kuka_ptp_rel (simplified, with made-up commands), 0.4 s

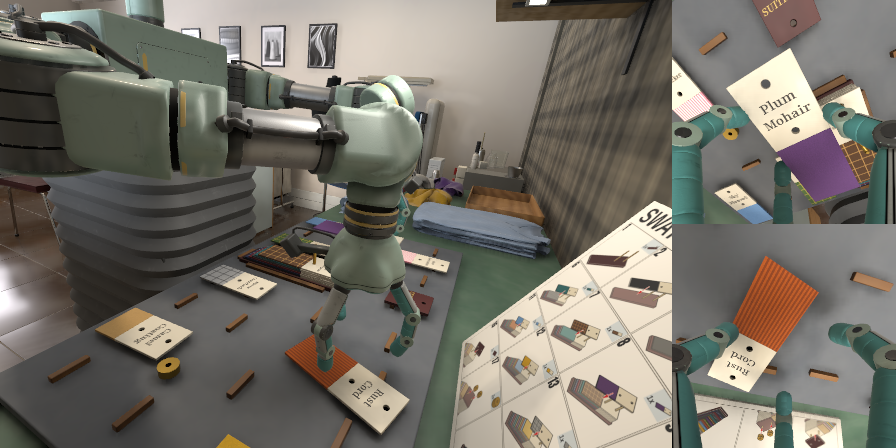R joints 81 26 -87 74 -131 105 120, 589 -161 59, -1 0 -100, 25 97 0, 92, tips 0 -55 147, 47 27 147, -47 27 147. L joints 87 23 -89 93 -128 109 -55, 517 80 112, 0 0 -100, 0 -100 0, 73, tips 0 48 146, 36 -23 146, -36 -23 146. Torso joints 346. Base. Camera 693 -482 330, -39 86 -34, 90 44 8

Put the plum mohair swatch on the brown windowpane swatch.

R: PTP_REL {A1 -0.48, A2 -0.25, A3 0.05, A4 -4.43, A5 0.33, A6 -1.32, A7 -2.13}
R: GRIP(92.7)
L: PTP_REL {A1 -1.98, A2 -3.47, A3 1.46, A4 11.13, A5 -3.04, A6 3.04, A7 12.87}
L: GRIP(58.2)
